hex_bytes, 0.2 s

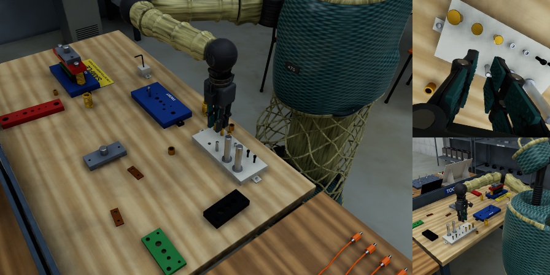R 43 697 849, 0 100 0, 72 1 -70, 20. Base. Camera 1632, 1 67 74, 100 -1 0

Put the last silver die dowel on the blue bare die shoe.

7F68B0885800800800D2E800800800
